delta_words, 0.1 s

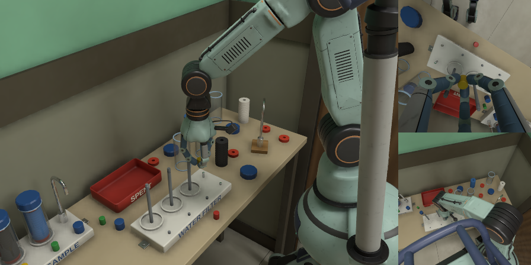R -13 625 824, 1 100 1, -63 2 -77, 11, tips 0 -17 146, 10 6 145, -10 6 145. Base. Camera 1619, -1 54 84, 100 2 0

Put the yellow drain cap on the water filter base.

R left 25 down 21 near 42 tipnear 1 ccw 4 close 11t500517491i479488485m521488485
